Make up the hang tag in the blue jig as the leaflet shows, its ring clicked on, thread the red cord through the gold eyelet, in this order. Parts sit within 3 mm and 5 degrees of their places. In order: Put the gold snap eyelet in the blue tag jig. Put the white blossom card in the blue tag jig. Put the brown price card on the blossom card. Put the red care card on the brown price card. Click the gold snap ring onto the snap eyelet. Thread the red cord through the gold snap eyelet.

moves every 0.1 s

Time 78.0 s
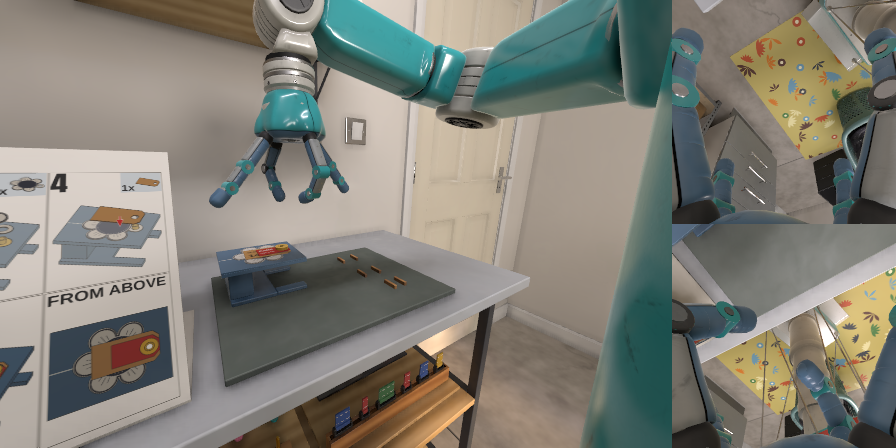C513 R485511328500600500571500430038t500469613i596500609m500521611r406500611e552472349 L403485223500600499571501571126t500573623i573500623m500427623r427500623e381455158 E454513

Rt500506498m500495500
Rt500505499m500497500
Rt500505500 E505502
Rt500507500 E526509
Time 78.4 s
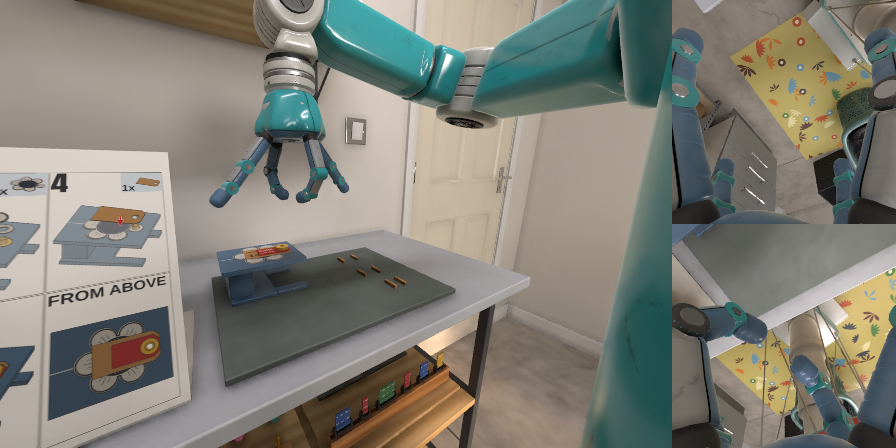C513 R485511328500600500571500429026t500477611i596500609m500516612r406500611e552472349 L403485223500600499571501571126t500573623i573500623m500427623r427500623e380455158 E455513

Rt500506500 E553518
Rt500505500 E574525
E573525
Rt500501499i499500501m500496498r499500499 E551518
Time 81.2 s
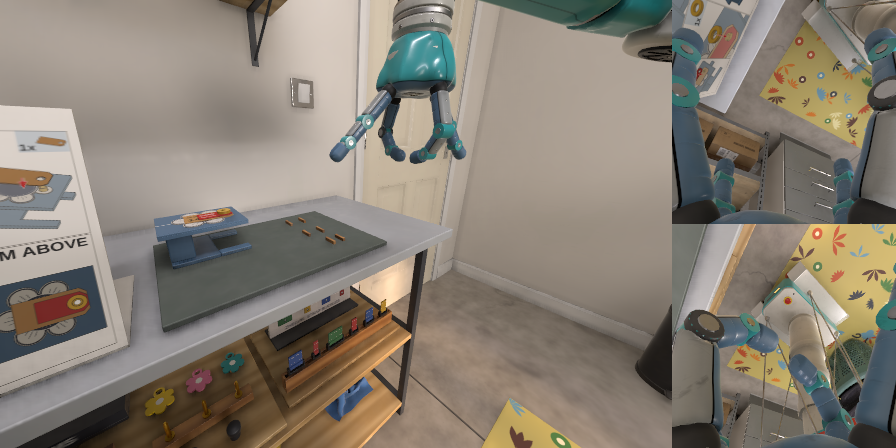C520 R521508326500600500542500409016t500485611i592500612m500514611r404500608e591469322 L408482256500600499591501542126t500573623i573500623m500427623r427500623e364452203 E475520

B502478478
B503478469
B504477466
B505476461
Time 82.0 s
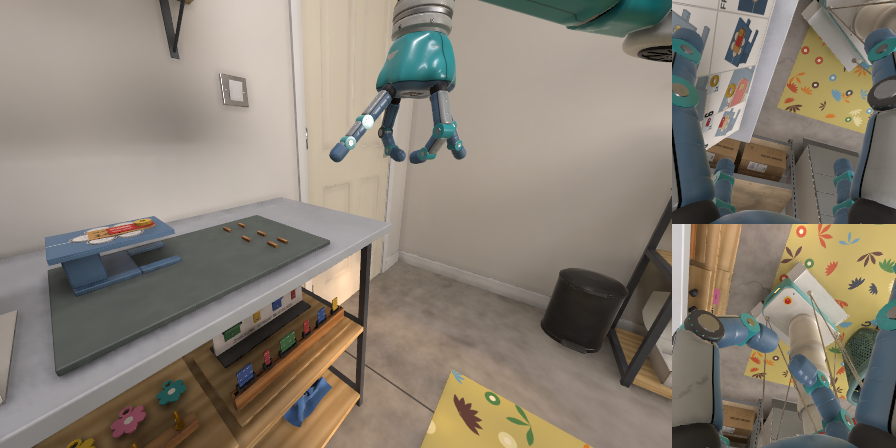C520 R521508326500600500542500409016t500485611i592500612m500514611r404500608e591469323 L408482256500600499591501542126t500573623i573500623m500427623r427500623e364452203 E475520

B505470437
B505468435
L501501501 B504466439
L500501499 B504463436
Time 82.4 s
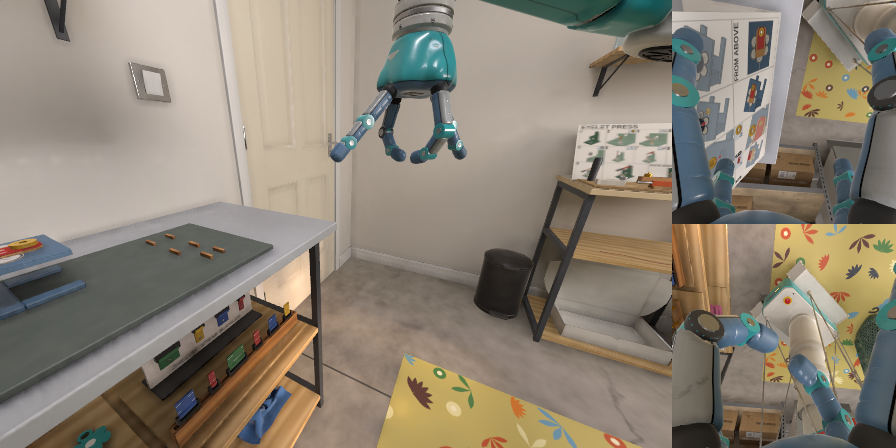C520 R521508326500600500542500409016t500485611i592500612m500514611r404500608e591469322 L408482256500600499591501542126t500573623i573500623m500427623r427500623e364452203 E475520

B505461433
B505459437
B504457437
B503454439
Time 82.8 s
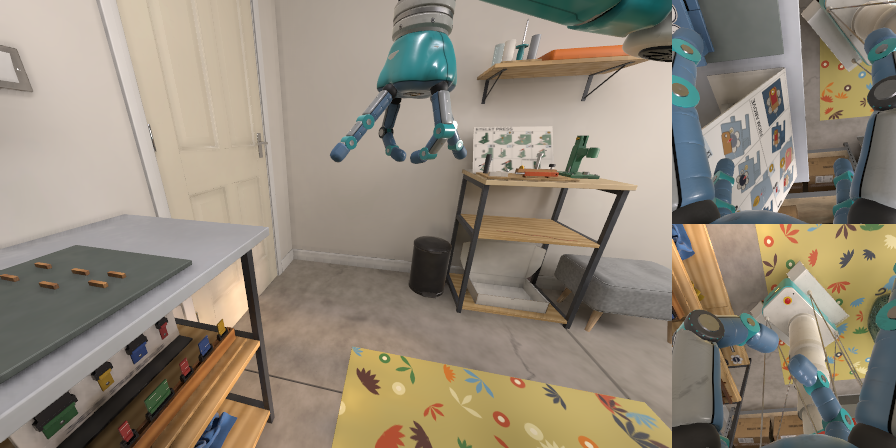C520 R521508326500600500542500409016t500485611i592500612m500514611r404500608e591469322 L408482256500600499591500542126t500573623i573500623m500427623r427500623e364452203 E475520

R501501500 B503451440
L501501501 B503449438
B502446438
B502444441
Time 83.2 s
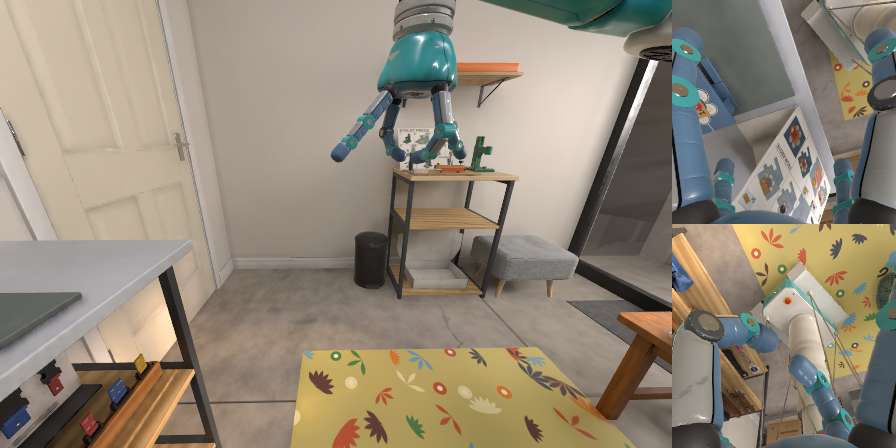C520 R521508326500600500542500409016t500485611i592500612m500514611r404500608e591469322 L408482256500600499591501542126t500573623i573500623m500427623r427500623e364452204 E475520

B502441443
B502438444
B502435445
B502432448
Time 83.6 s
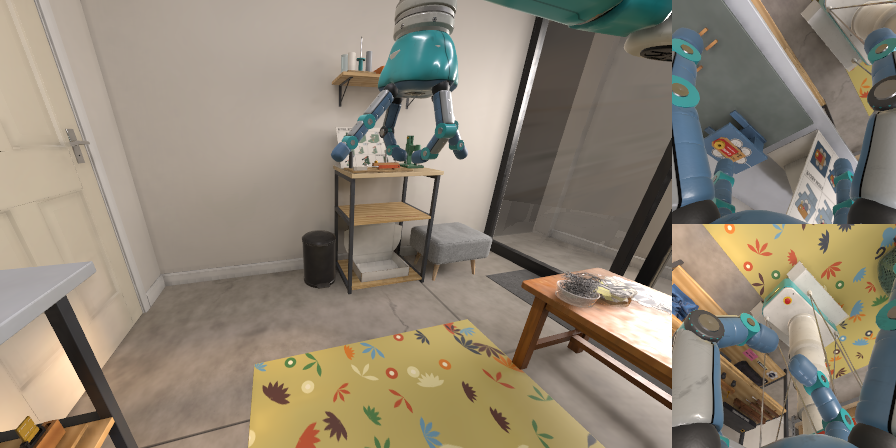C520 R522508326501600500542500409016t500485611i592500612m500514611r404500608e593469321 L408483256500600499591500542126t500573623i573500623m500427623r427500623e365452202 E475520

B502429454
B501426461
B500423467
B499420474
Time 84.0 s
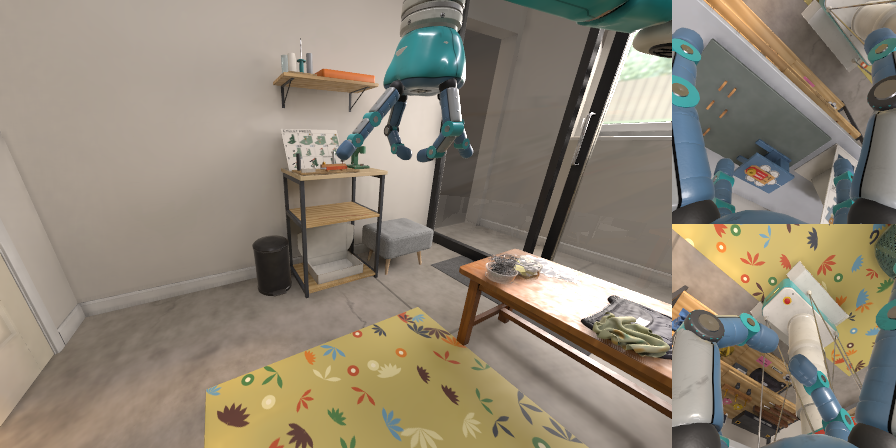C519 R523507326500600501542501409016t500485611i592500612m500514611r404500608e593469324 L409482255499600501591500542126t500573623i573500623m500427623r427500623e365452206 E475520

B498418473
B497417466
B497416457
B498416449
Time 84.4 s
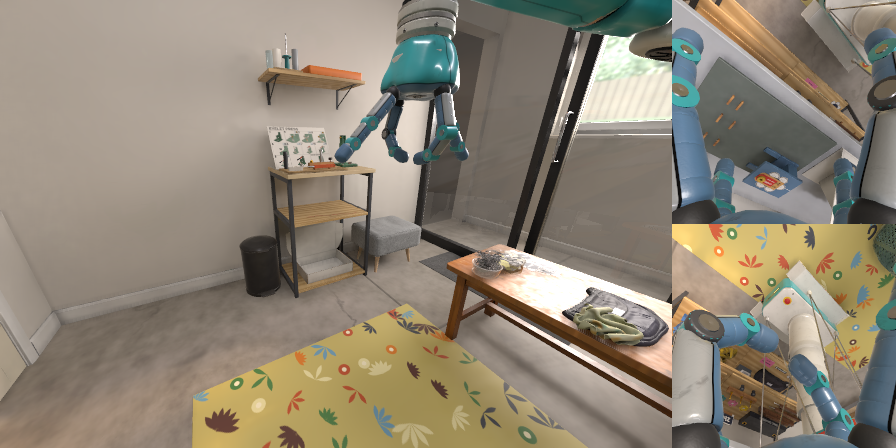C520 R522508327500600499542499409016t500485611i592500612m500514611r404500608e594469321 L409482257500600499591501542126t500573623i573500623m500427623r427500623e365451205 E475520

L501500494 B501415451
R501503504 B504413470
B505411479
L500502505
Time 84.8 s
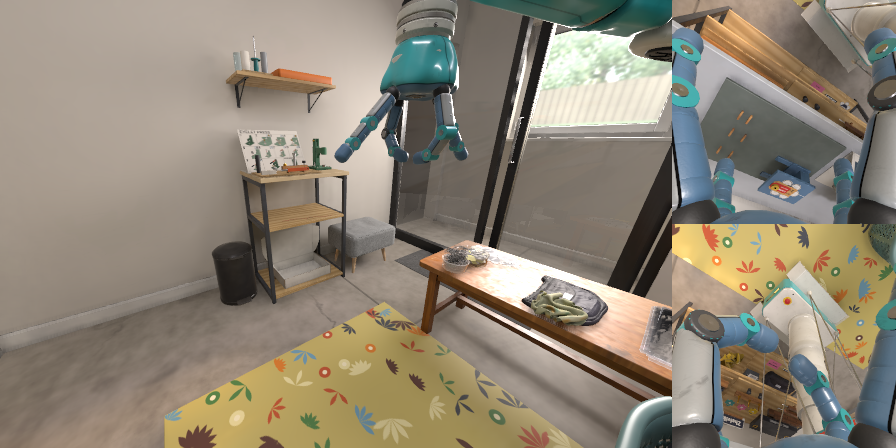C520 R522508327500600500542500409016t500485611i592500612m500514611r404500608e593470323 L409482257500600500591501542126t500573623i573500623m500427623r427500623e365452207 E475520

hold
R500498495 L500499493
hold
hold
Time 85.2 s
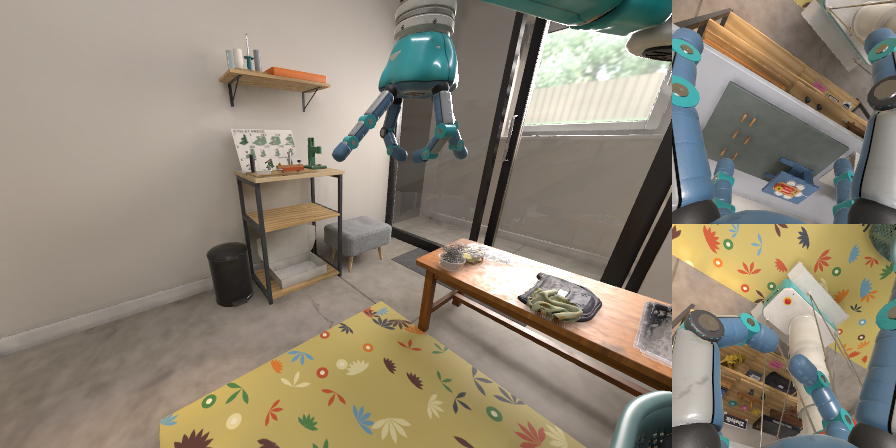C520 R522508327500600500542500409016t500485611i592500612m500514611r404500608e592469323 L408482256499600500591501542126t500573623i573500623m500427623r427500623e364452204 E475520

hold
hold
L506499505
R498503506
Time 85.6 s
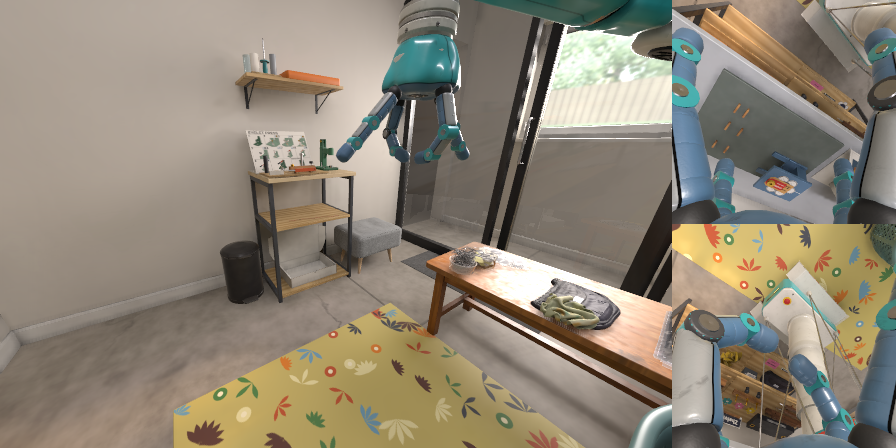C519 R523507328500600501542501409016t500485611i592500612m500514611r404500608e595470325 L410482257499600500591500542126t500573623i573500623m500427623r427500623e366452209 E475520

R500504506
B500499505
L501500495 B504498502
B513498479
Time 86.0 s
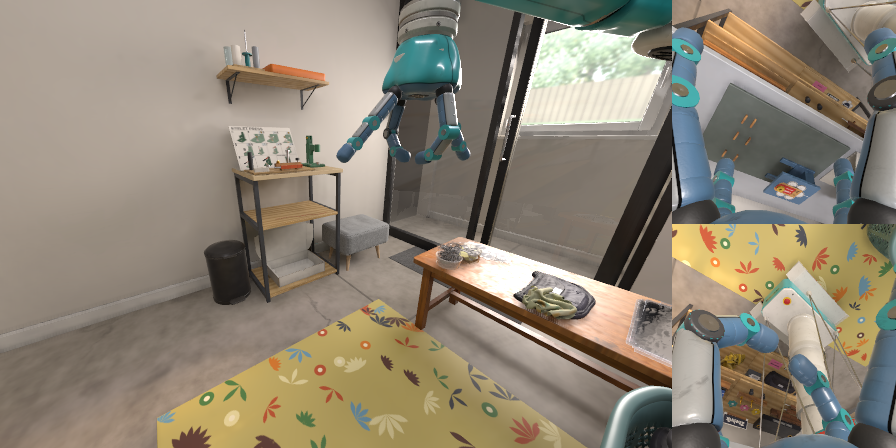C520 R523508327501600500542500409016t500485611i592500612m500514611r404500608e595469323 L410482257500600500591500541126t500573623i573500623m500427623r427500623e366451207 E475520

R500501501 B523497463
L497506521 B524496455
R496512522 B521494450
B514492453
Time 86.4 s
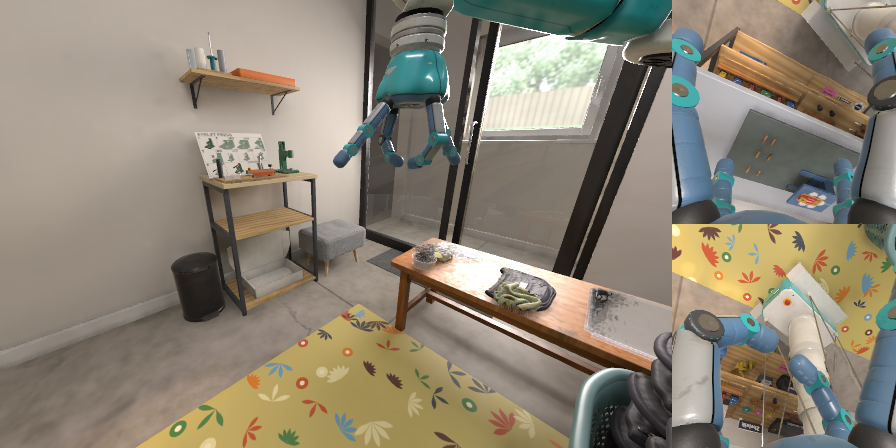C520 R522510331501600499542499409016t500485611i592500612m500514611r404500608e592471324 L408483261500600498591501542126t500573623i573500623m500427623r427500623e365453210 E475520

B509491473
R505486470
R507489475 L508492471 B507488505
B512488498
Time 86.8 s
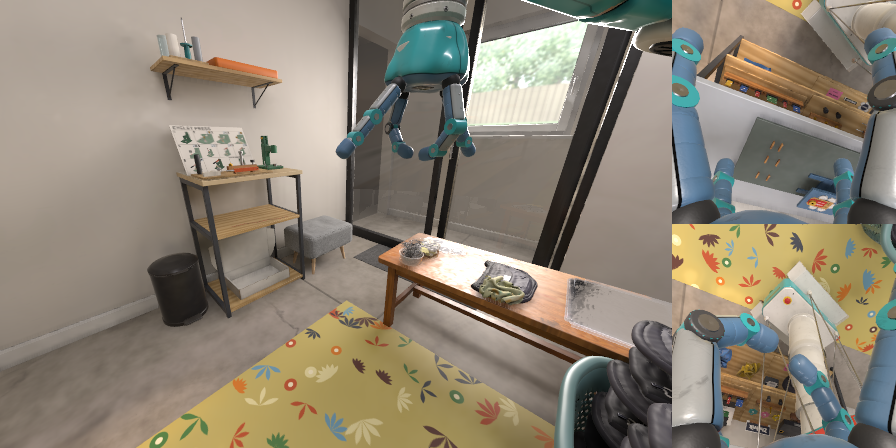C519 R522506325500600503542502409016t500485611i592500612m500514611r404500608e592469325 L409481253499600502591500542126t500573623i573500623m500427623r427500623e363452205 E475520

B517489499
B523490504
B527491508
B530491513
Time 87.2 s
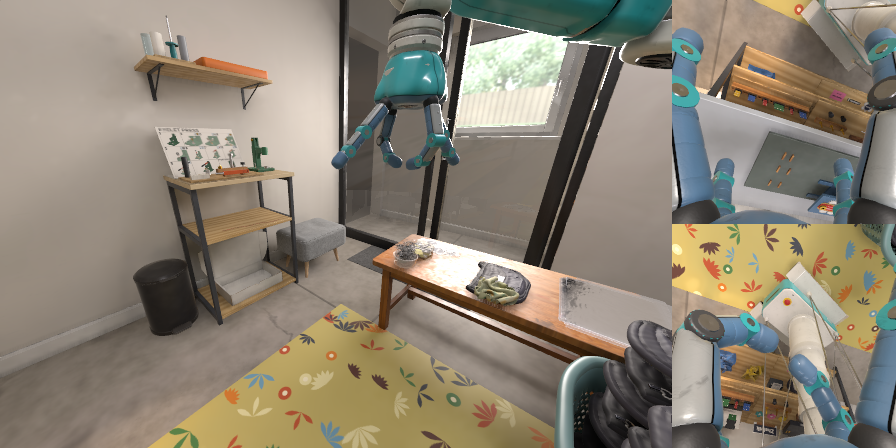C520 R521511330501600498542498409016t500485611i592500612m500514611r404500608e591470320 L408483260500600497591501542126t500573623i573500623m500427623r427500623e364452205 E475520

B534491519
L503495473 B538491525
B542492525
B547493525
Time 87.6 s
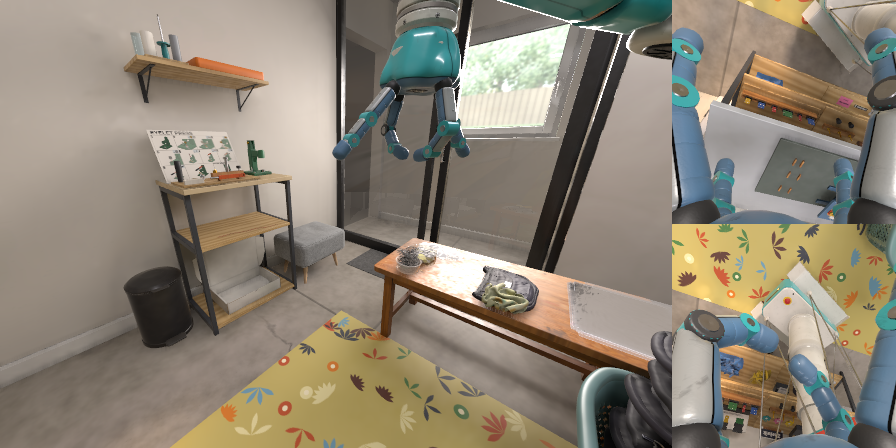C519 R522507326499600502542502409016t500485611i592500612m500514611r404500608e590469325 L408481255499600501591501542126t500573623i573500623m500427623r427500623e362452206 E475520

B552494525
B555495525
B557496525
L502500498 B560497525
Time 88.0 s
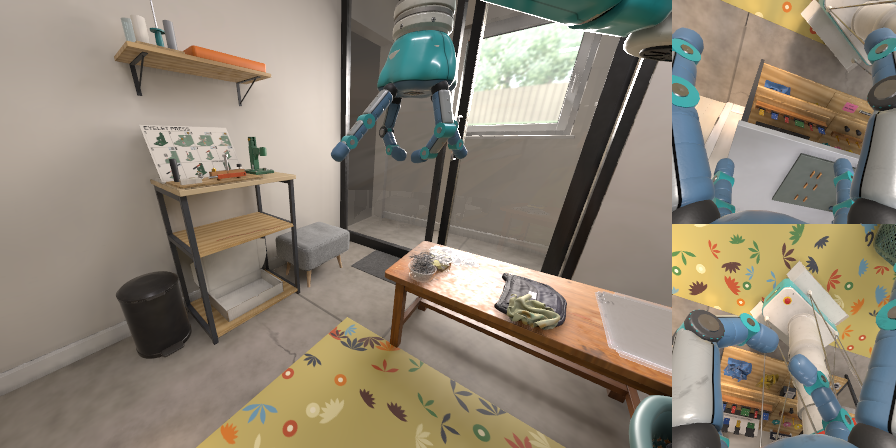C520 R521507326500600501542501409016t500485611i592500612m500514611r404500608e591469323 L408482256499600500591501542126t500573623i573500623m500427623r427500623e363452204 E475520

B563499525
B566499523
B568500518
B569501516
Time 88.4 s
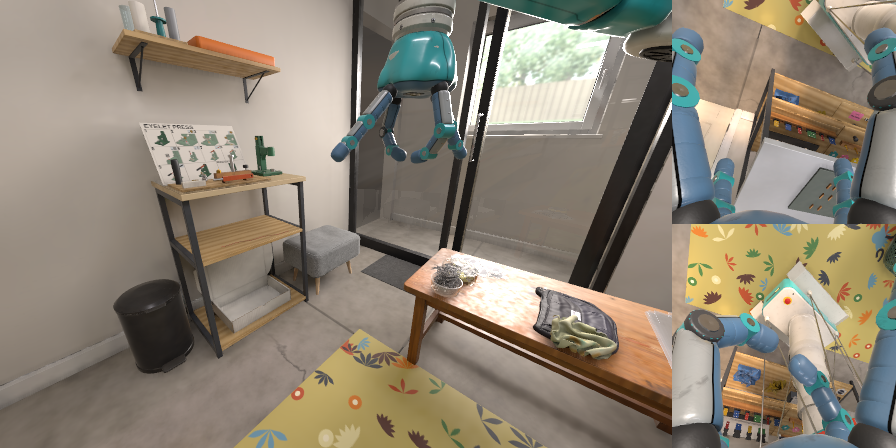C520 R521508326500600500542500409016t500485611i592500612m500514611r404500608e591469323 L408482256500600500591501542126t500573623i573500623m500427623r427500623e364452203 E475520

B571502514
L500501500 B572503511
B573503508
B573503505
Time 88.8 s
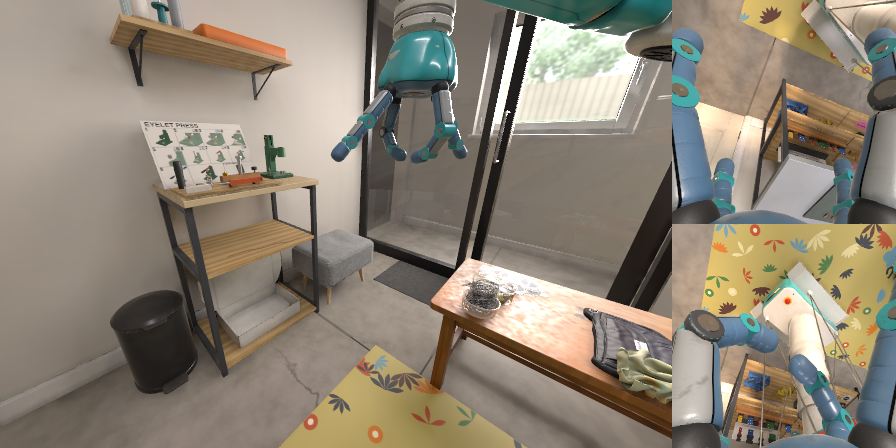C520 R521508326500600500542500409016t500485611i592500612m500514611r404500608e591469322 L408482256500600499591501542126t500573623i573500623m500427623r427500623e364452203 E475520

B574504503
B575504501
B575504496
B574503494
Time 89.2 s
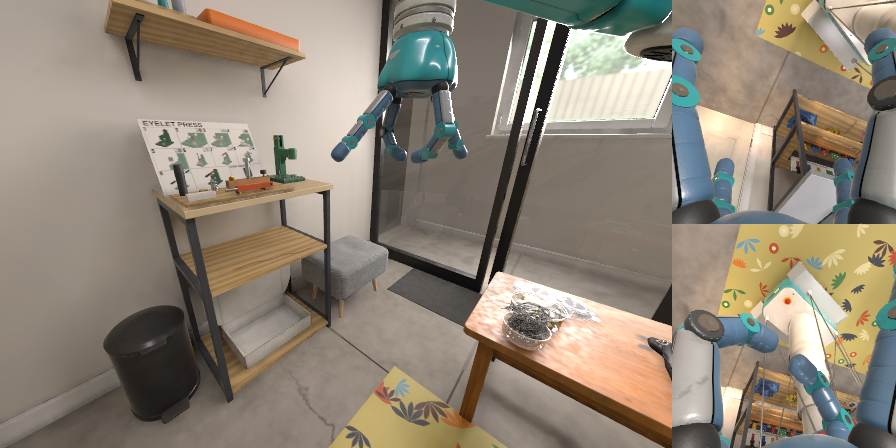C520 R521508326500600500542500409016t500485611i592500612m500514611r404500608e592469322 L408482256500600499591501542126t500573623i573500623m500427623r427500623e364452203 E475520

B574503493
B573502492
B572502492
B571502492
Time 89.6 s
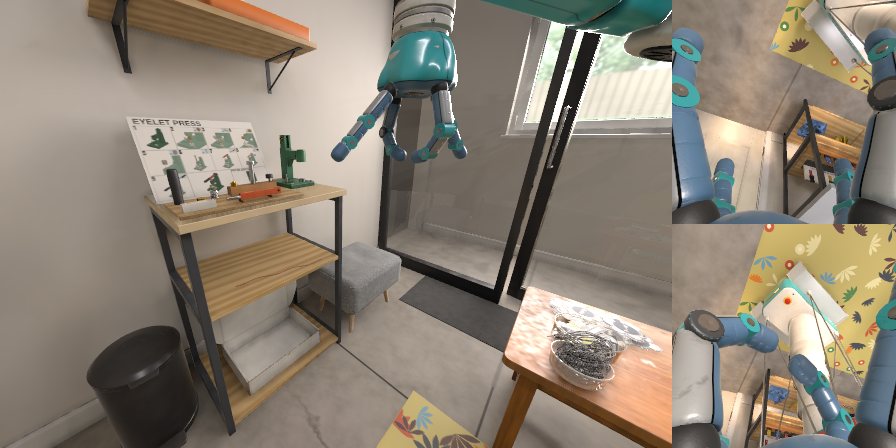C520 R521508326500600500542500409016t500485611i592500612m500514611r404500608e591469322 L408482256500600500591501542126t500573623i573500623m500427623r427500623e364452203 E475520

B569501492
B567501491
B565500491
B563500490
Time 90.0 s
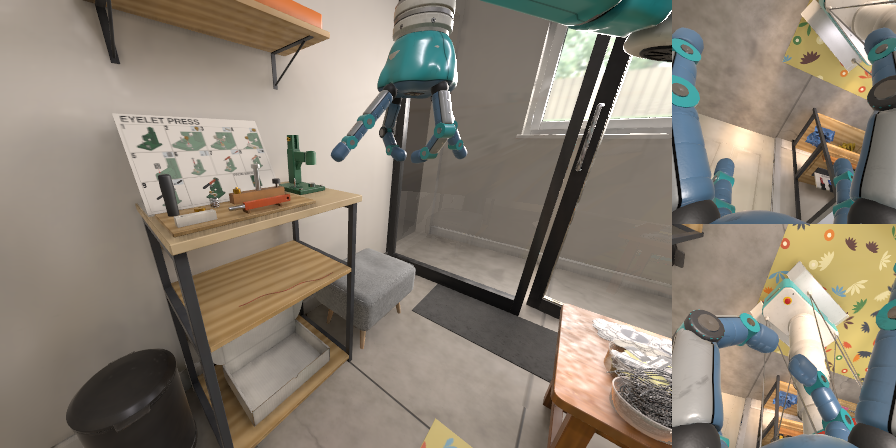C520 R521508326500600500542500409016t500485611i592500612m500514611r404500608e591469322 L408482256500600500591501542126t500573623i573500623m500427623r427500623e364452203 E475520

B560499490
B558499490
B554499491
B550498492
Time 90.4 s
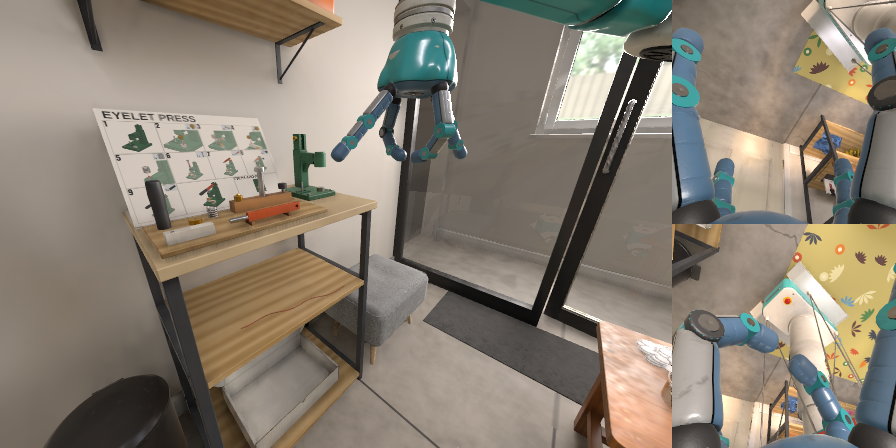C520 R521508326500600500542500409016t500485611i592500612m500514611r404500608e591469322 L408482256500600499591501542126t500573623i573500623m500427623r427500623e364452203 E475520

B547498492
B544498495
B540497497
B535497498
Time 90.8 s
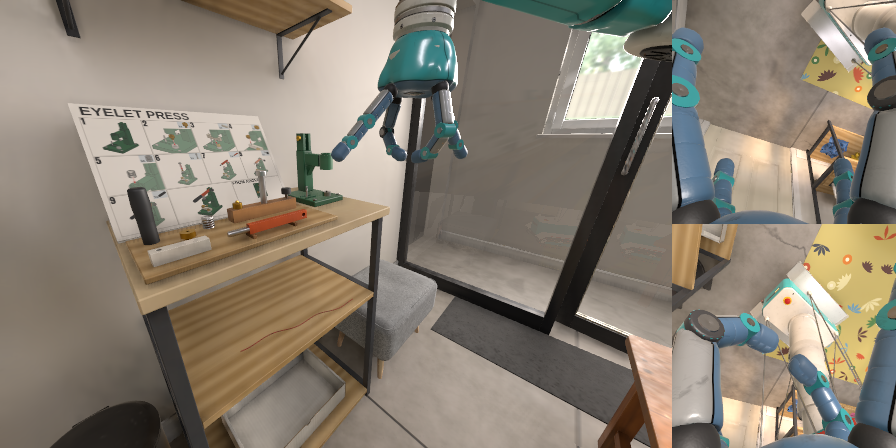C520 R522508326501600500542500409016t500485611i592500612m500514611r404500608e593469321 L408482256500600499591500542126t500573623i573500623m500427623r427500623e365452202 E475520

B531497498
B527497499
B522497501
B517497502
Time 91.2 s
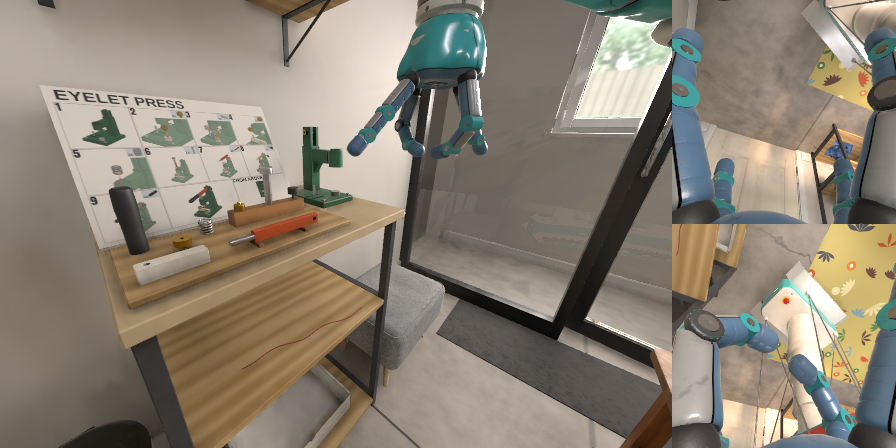C521 R526507322500600501542500409016t500485611i592500612m500514611r404500608e600467316 L412481251499600500591501542126t500573623i573500623m500427623r427500623e368449198 E475520

B513497503
B508497503
B504497503
hold
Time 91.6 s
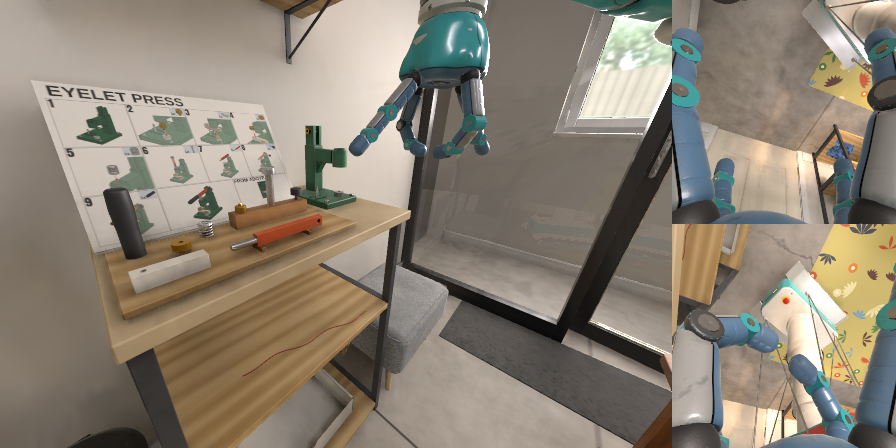C521 R526507321501600500542500409016t500485611i592500612m500514611r404500608e601467315 L412482251499600499591501542126t500573623i573500623m500427623r427500623e369449197 E475520

hold
L502500502
hold
hold
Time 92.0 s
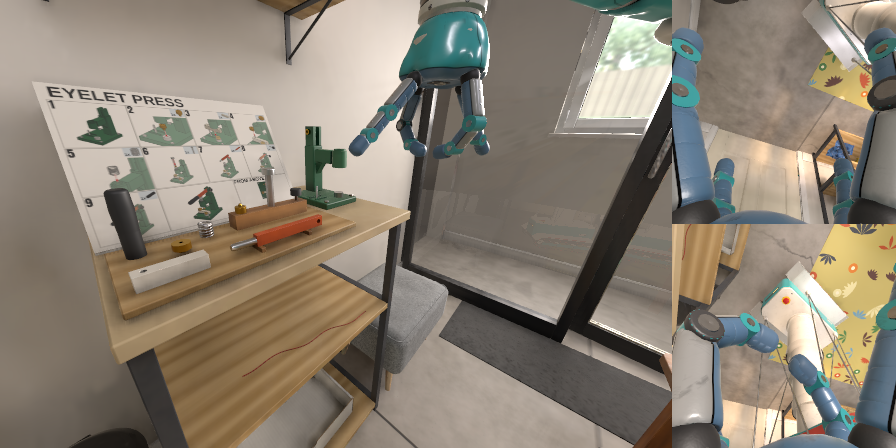C521 R526507321501600500542500409016t500485611i592500612m500514611r404500608e602467315 L412482251499600499591501542126t500573623i573500623m500427623r427500623e369449197 E475520

R502500499
hold
hold
hold
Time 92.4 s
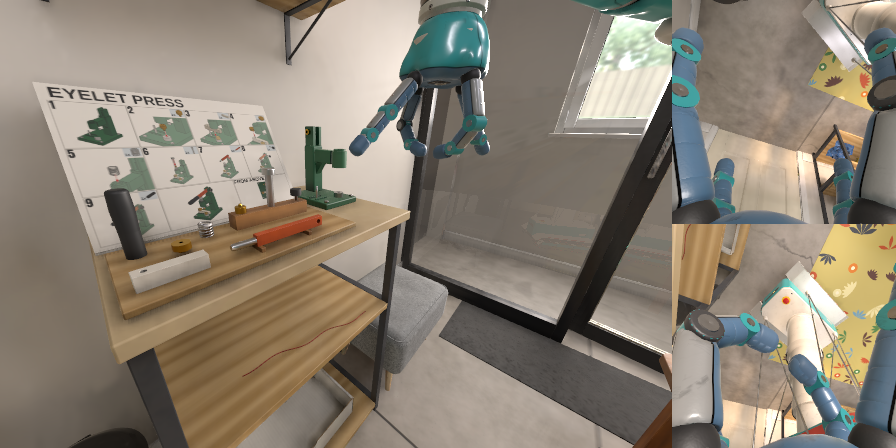C521 R526507321501600500542500409016t500485611i592500612m500514611r404500608e602466315 L412482251499600499591501542126t500573623i573500623m500427623r427500623e369449197 E475520

R502501498500500500500 L502501498500500500500 B500500500
R502503498 L502503498
R502506498e478515511 L503505498e497517509
R502510500e478521511 L503508500500500500500e497524512
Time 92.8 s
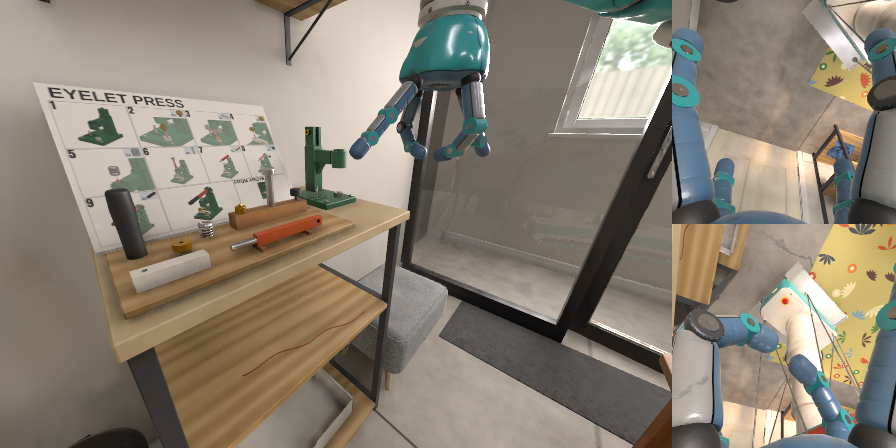C521 R526508321501600500542500409016t500485611i592500612m500514611r404500608e601468315 L412483251499600499591501542126t500573623i573500623m500427623r427500623e369450197 E475520

R502513500e478525511 L504512500e497528512
R502515499e478527511 L504514499e497530511
R502519499e478530511 L504518499e497532510
R502524499e478533511 L504522500e496535510
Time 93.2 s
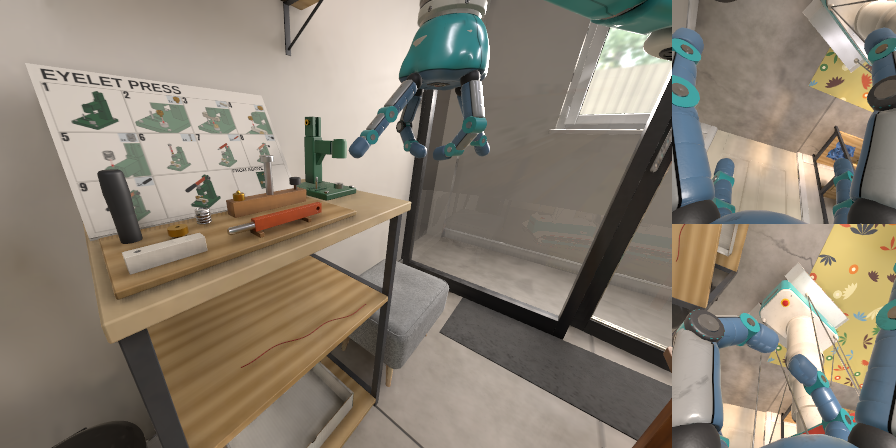C521 R526507321501600500542500409016t500485611i592500612m500514611r404500608e601469316 L411482251499600499591501542126t500573623i573500623m500427623r427500623e368452199 E475520

R502525499e479532511 L504523500e496535510
R502524499e479530511 L504522499e496533509
R502518499e479526511 L504517499e497529508
R502518500e479526511 L503517500e497530508
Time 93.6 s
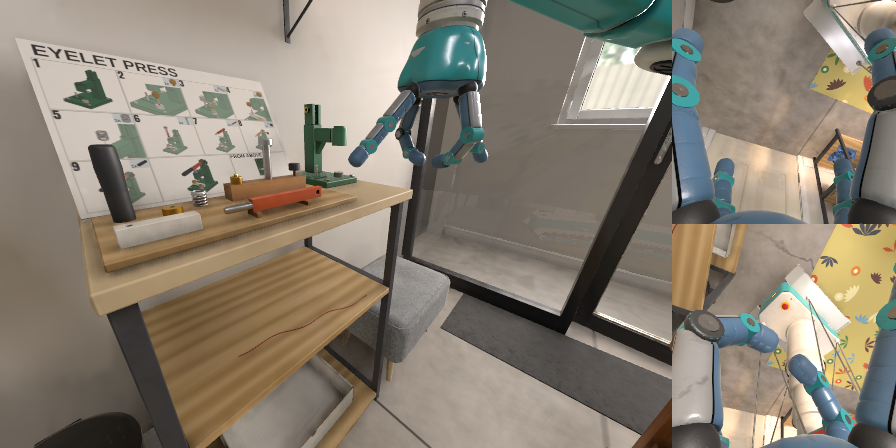C521 R526509321502600500542500409016t500485611i592500612m500514611r404500608e600472317 L411484251499600499591501542126t500573623i573500623m500427623r427500623e367454200 E475520

R502519500e479528511 L503517500e497531509
R502518499e479527511 L504517500e497530508
R502520499e480527511 L504518499e497531508
R502522499e480529511 L504520499e497533508
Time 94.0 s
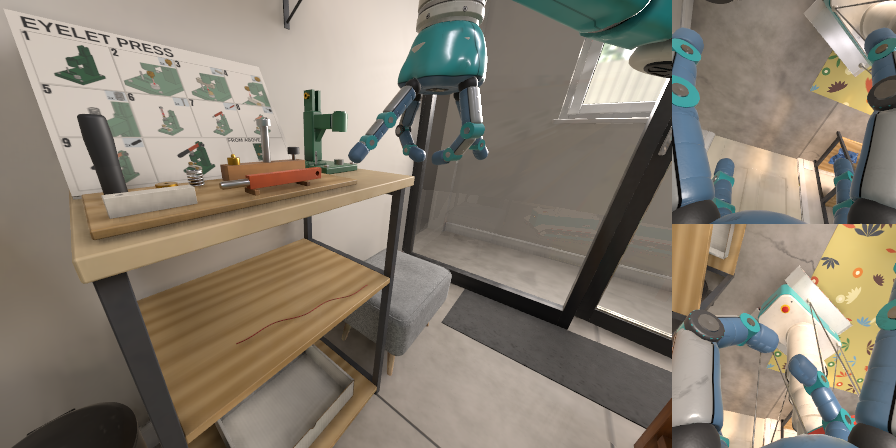C521 R526509321502600500542500409016t500485611i592500612m500514611r404500608e600472318 L411483251499600499591501542126t500573623i573500623m500427623r427500623e366455202 E475520

R501522499e480530511 L504521500e497533509
R502521499499500500500e480529511 L503519500499500500500e497532508
R502521499e480530511 L503520499e497533508
R502521500e481530511 L504520499e496533507
